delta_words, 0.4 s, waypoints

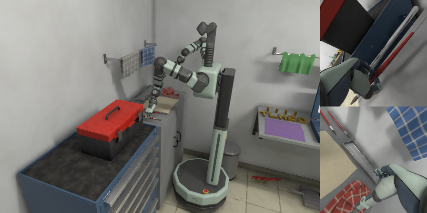R 98 643 1947, 0 100 0, -94 0 35, 81, tips 13 -10 103, 18 89 104, 3 90 105, -11 90 102. L -74 808 1448, 1 100 -1, 42 0 91, 3, tips 15 -27 90, 15 -49 91, 5 -38 54, -9 -36 48. Base. Camera 1734, 1 44 90, 100 -2 0

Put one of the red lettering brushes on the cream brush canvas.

R right 0 tipaway 0 L right 19 up 23 away 50 cw 14 close 3t500496498i500503499m500500500r500500500 B500500500
